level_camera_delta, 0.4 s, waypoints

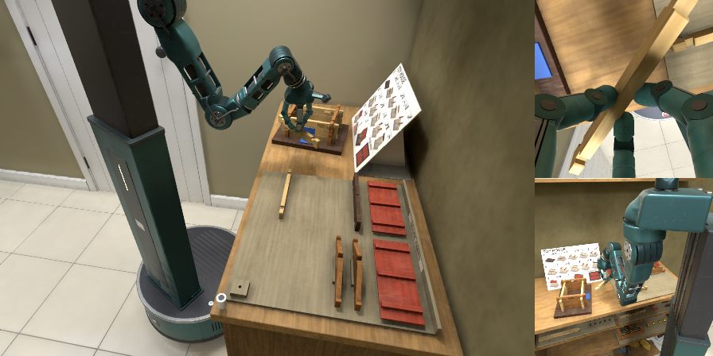R 100 543 965, 0 100 -2, -85 -1 -53, 17, tips 0 -15 152, 15 9 153, -16 9 153. Base. Camera 704, 0 62 78, 100 0 0

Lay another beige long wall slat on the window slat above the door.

R545483603501443502485t500509496i493497497m506497497
